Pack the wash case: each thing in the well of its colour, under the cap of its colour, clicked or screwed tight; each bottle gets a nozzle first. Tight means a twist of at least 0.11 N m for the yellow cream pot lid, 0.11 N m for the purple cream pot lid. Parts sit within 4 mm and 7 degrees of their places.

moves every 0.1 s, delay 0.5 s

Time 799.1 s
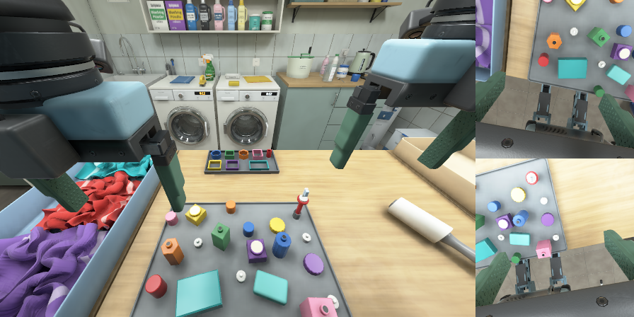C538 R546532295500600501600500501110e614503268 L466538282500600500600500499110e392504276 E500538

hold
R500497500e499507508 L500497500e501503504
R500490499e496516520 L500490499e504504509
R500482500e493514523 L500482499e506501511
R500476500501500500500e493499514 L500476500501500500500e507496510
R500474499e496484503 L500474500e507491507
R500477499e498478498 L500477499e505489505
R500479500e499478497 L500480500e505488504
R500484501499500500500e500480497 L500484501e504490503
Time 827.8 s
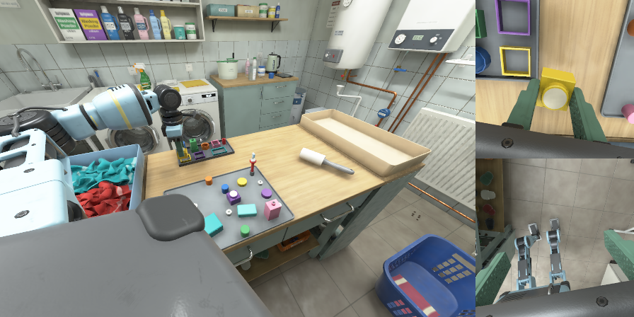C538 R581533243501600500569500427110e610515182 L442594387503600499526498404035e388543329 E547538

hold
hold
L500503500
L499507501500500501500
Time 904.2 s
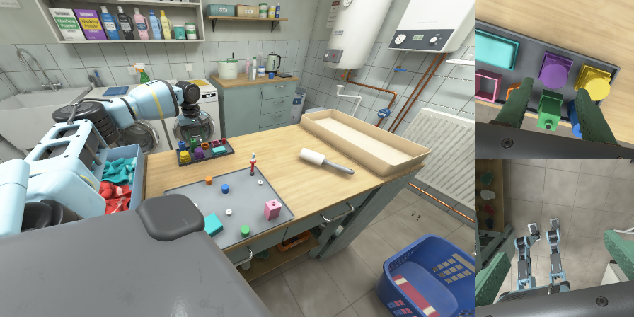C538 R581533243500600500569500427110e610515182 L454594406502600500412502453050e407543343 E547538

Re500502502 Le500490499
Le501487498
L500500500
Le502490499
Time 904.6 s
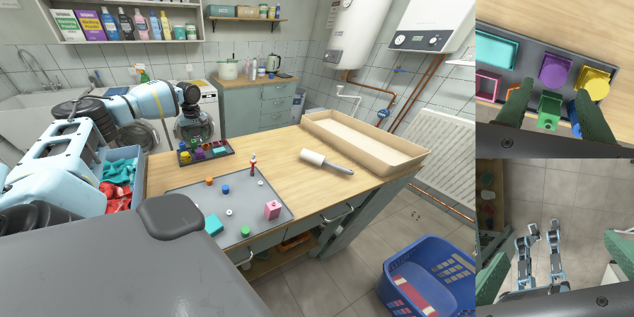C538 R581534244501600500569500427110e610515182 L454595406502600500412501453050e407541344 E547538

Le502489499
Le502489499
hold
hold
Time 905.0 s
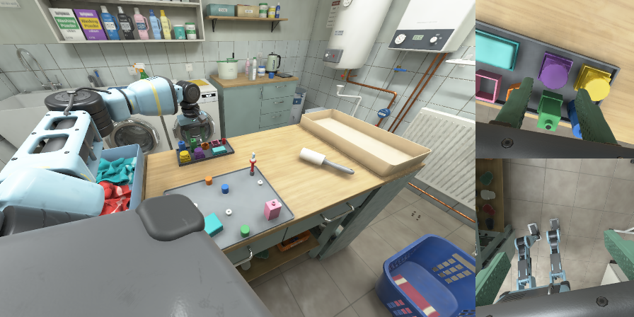C538 R581533243500600500569500427110e609514182 L453594406502600500412502453050e407536343 E547538

hold
hold
L503500494500500500483
L507500486
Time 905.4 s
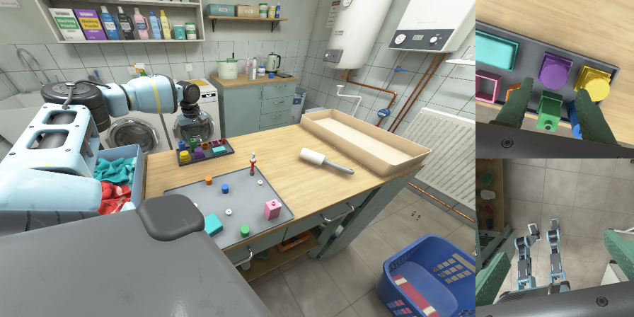C538 R581533243500600500569500427110e609514182 L453594406502600500412501453050e408532343 E547538

L514500474e485515494
L519501463e483522494
L522502454e484520494
L526501449e488514495
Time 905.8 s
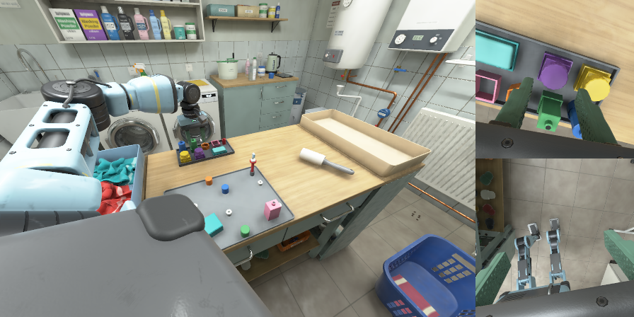C538 R581533243500600500569500427110e610514182 L453594406502600500412501453050e408531343 E547538

Re501501500 L527501447e493511496
L527502447
L527504447
L527505446
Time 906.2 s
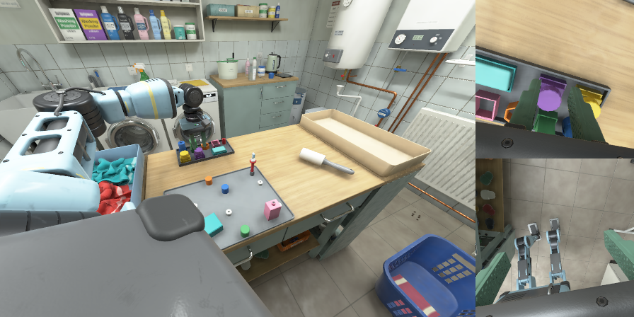C538 R581533243500600500569500427110e609514182 L459594394501600500412501453033e403537341 E547538

L527505446
L527506446
L526507449
L524509453e526489512
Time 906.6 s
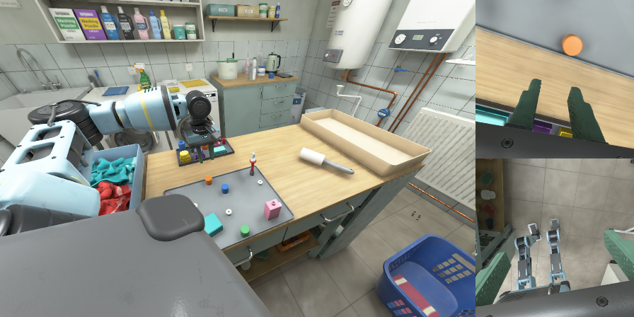C538 R580533243501600500569500427110e609514182 L470595372501600500412501453033e399542339 E547538

L520510460e527488511
L515510470
L509510482
L505508492
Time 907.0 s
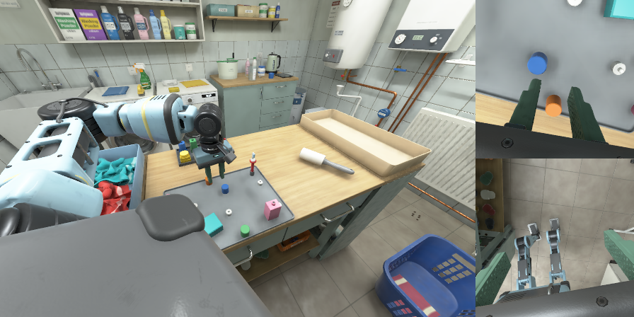C538 R580533243501600500569500427110e610514182 L482597348501600500412501453033e404540342 E547538

L502505497
L500502499
hold
L500500500
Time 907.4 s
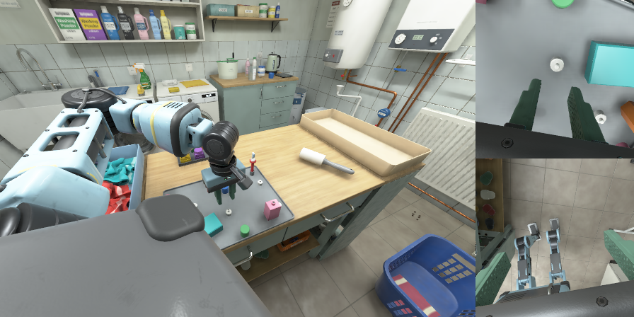C538 R580533243500600500569500427110e609514182 L490601331500600500412500453033e415536347 E547538

L500501500
L501506500
L501512500
L500518500
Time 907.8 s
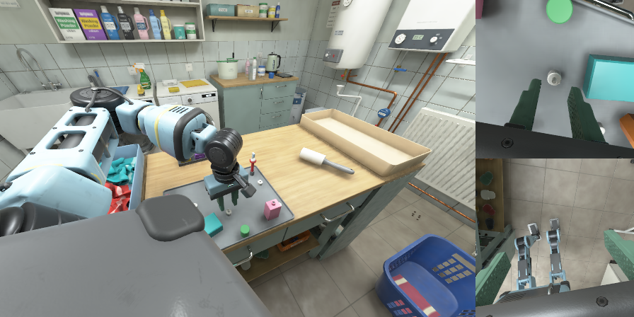C538 R580533243501600500569500427110e609514182 L491603328501600499412500453033e417536347 E547538

L499521500
L500516500
L500509500
L500504500
hold
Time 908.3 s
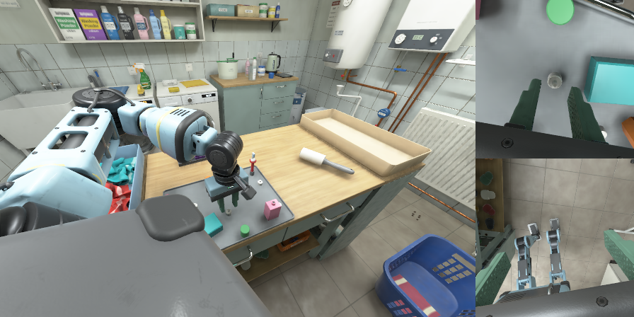C538 R580533243500600500569500427110e609514182 L492606328501600499412500453033e418536348 E547538

hold
L500500500500500500479
hold
hold
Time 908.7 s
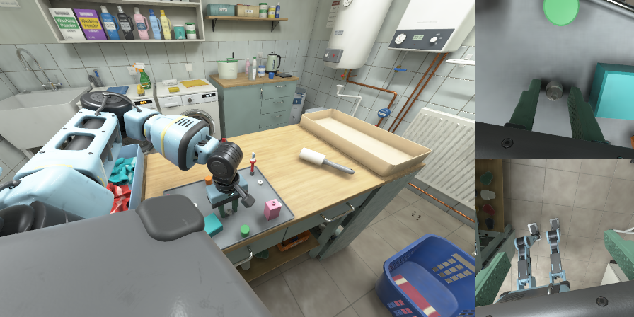C538 R580533243500600500569500427110e609514182 L491613328501600499412500453033e419539348 E547538

hold
hold
L500500500500500500492
hold
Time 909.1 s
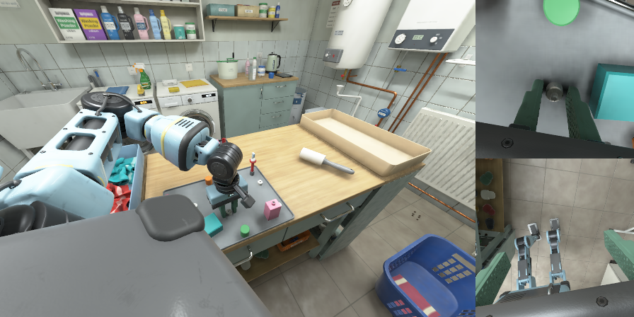C538 R580533243500600500569500427110e609514182 L491613328501600499412500453020e419539348 E547538

hold
L499493502
L496485506500498500500
L488477518500493500500
L478473531500489500500
L471475542500486500500
L467479548500483500500
L464483550500482500500
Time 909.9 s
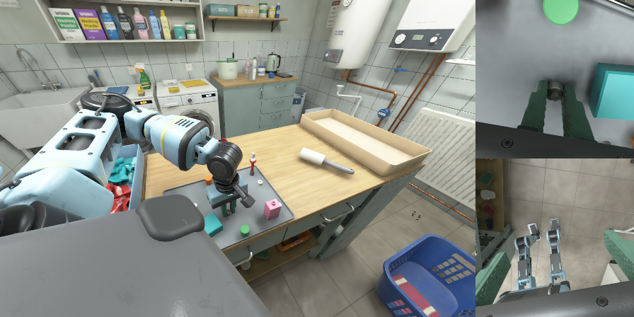C538 R580533243500600500569500427110e609514182 L491612329501600499412500453018e418539348 E547538

L464486551500482501500
L464489552501481501500
L463490553501481501500
L463492553501482501500
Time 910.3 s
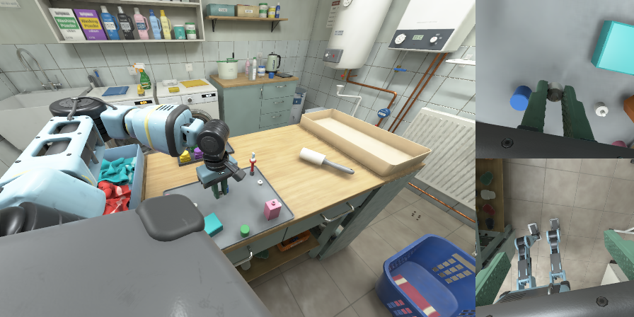C538 R580533243500600500569500427110e610514182 L483601341502600499420501441018e405540342 E547538

L464494553501482501500
L463496554501481501500
L463497553501481501500
L465498552501482500500
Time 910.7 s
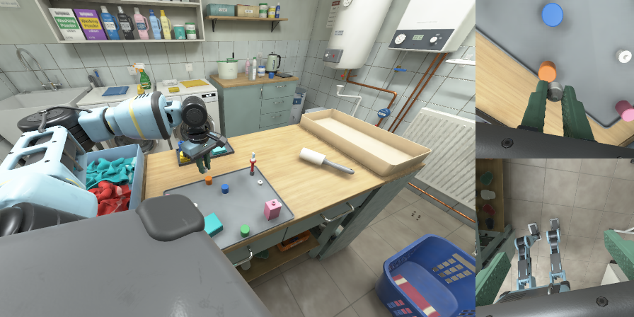C538 R580533243500600500569500427110e609514182 L467595363502600499439501421018e394545335 E547538

L467501550501483500500e516491512
Re499498499 L472503543501486501500e518489512
L478505533501489501500e518491511
L486505522501492501500
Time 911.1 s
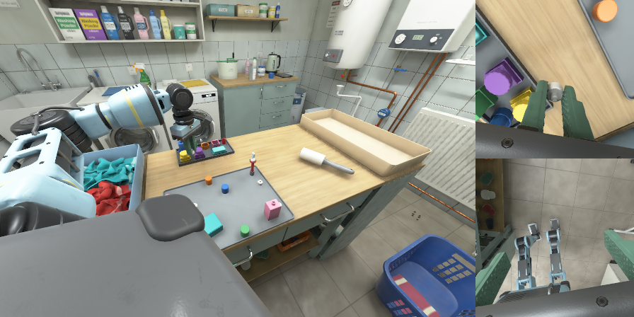C538 R580533243500600500569500427110e609514182 L451591387502600499464500407018e393545335 E547538

L493506512501496501500
L497504505501499501500
hold
hold
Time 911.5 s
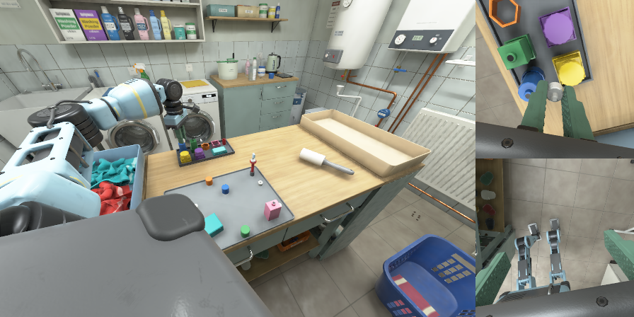C538 R581533243501600500569500427110e610514182 L437592408503600499488500401018e400542339 E547538

L501503501
L501506501
L500508501
L500509500
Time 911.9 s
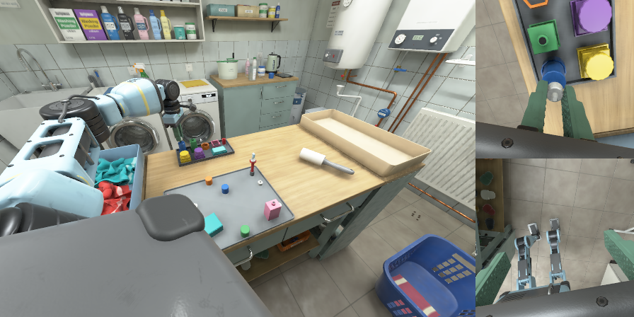C538 R581533243500600500569500427110e609514182 L432594414502600500496500400018e403541341 E547538

L500508500
L500505500
L500502500
L500502500
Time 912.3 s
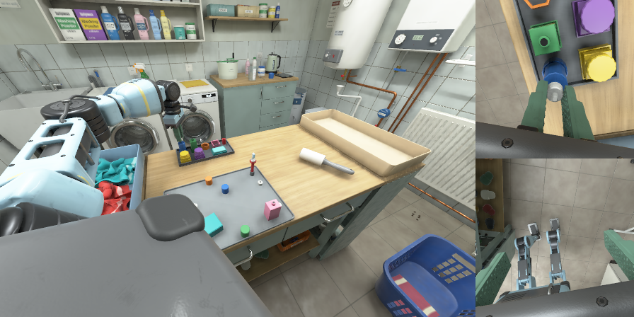C538 R581533243500600500569500427110e609514182 L432595414502600501496501400018e404541342 E547538

hold
hold
L500500500
hold
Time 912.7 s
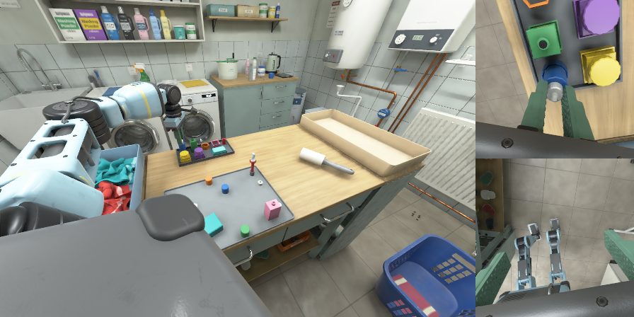C538 R581533243500600500569500427110e609514182 L432598414502600501496501400018e404541342 E547538

hold
hold
L500501500500500500515
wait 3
L500497500
L500491500
L505484496500499500500
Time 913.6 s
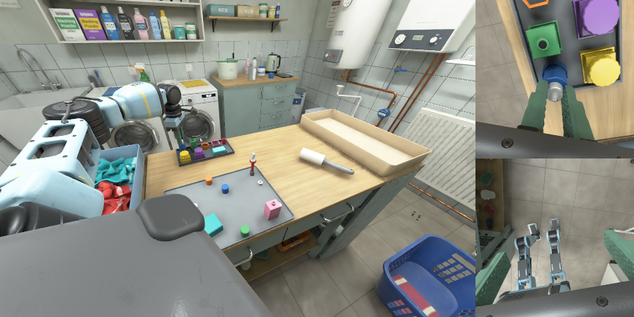C538 R581533243500600500569500427110e609514182 L432598414502600501496501400019e404541342 E547538

L518478487500498500500
L531476477500497500500
L541479469500496500500
L546483465499495500500
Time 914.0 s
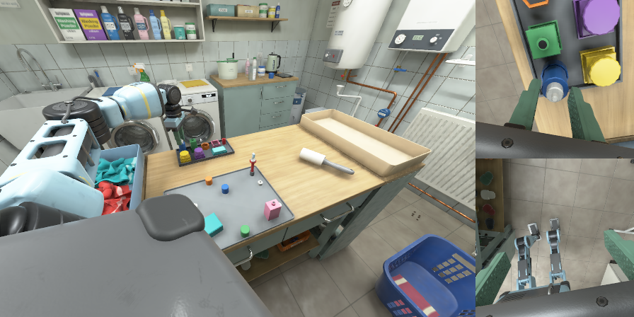C538 R581533243500600500569500427110e609514182 L432598414502600501496501400033e404541342 E547538

L548487463499495500500
L549489463499495500500
L549492462499495500500e512491505
L550493462500495500500e515488507
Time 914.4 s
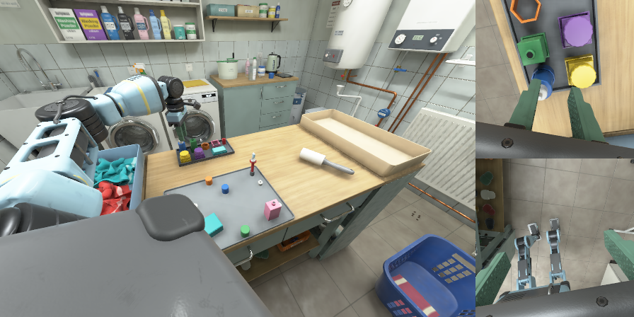C538 R581533243501600500569500427110e610514182 L440589409502600501498501400033e402541340 E547538

L550494462500495499500e519488509
L550497462499495499500e523488510
L550499462499496499500
L550501462499496500500
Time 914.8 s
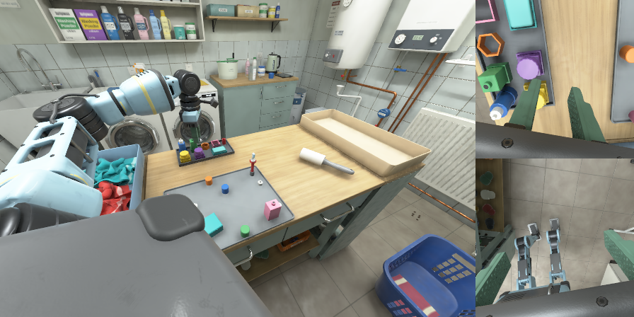C538 R581533243500600500569500427110e609514182 L460583393501600501506500400033e403540341 E547538

L550503462499495500500
L549505462499495500500e539487509
L549508462500495499500e541487507
L548512463500495499500e544489505
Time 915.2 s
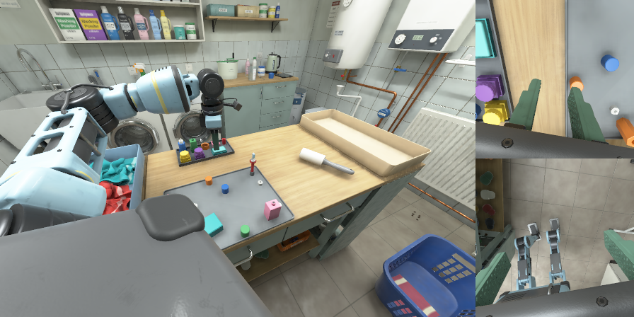C538 R581533243501600500569500427110e609514182 L482580376501600501513500401033e411534345 E547538

L547518464499495499500
L544523467499496500500
L539530471500497500500
L530535476500497499500
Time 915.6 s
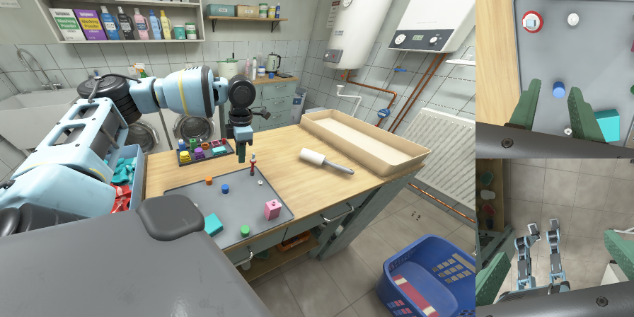C538 R581533243501600500569500427110e609514182 L504582359501600500520500402033e426529349 E547538

L519535484e524512500
L510529493500499499500e514509500
L504520498
L500513499
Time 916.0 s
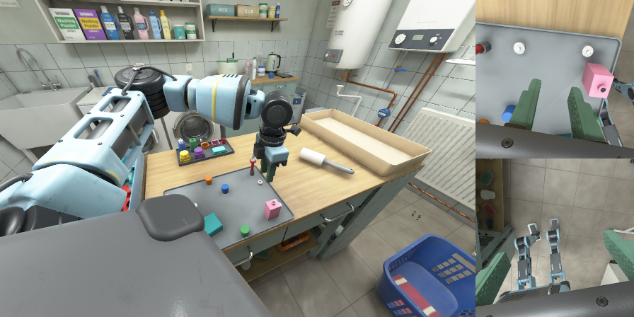C538 R580533243501600500569500427110e609514182 L524589343500600499527499404033e447526351 E547538

L500504500
hold
hold
L500504500
